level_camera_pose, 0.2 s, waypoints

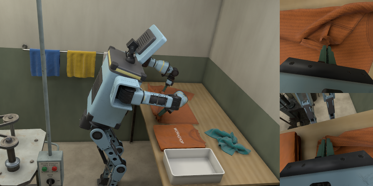R 283 1128 1761, -65 75 -11, -17 0 99, 4. L 353 1129 2197, -35 94 -5, 19 13 97, 4. Base. Camera 1981, 5 47 88, 99 -11 0
R571782690435575489483500599004 L588782799465594495519513597004 B500500500

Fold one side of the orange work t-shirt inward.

R570780690438578490483500599002 L585778799468595495517511598003
